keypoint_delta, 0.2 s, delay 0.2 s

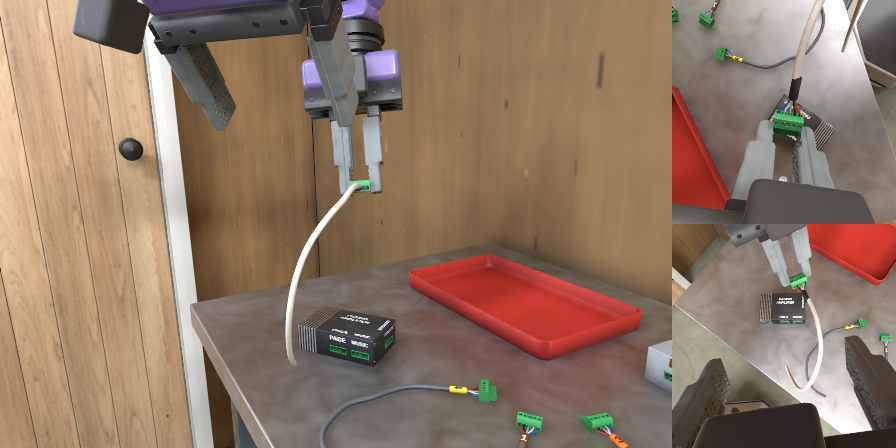R -42 11 403, 22 77 60, 95 -1 -32, 92. L 21 94 522, 4 96 -26, -99 7 11, 18. Camera 290, -1 25 97, 100 4 0

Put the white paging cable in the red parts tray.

R501496497495498503504499500 L524489525562501529525499545
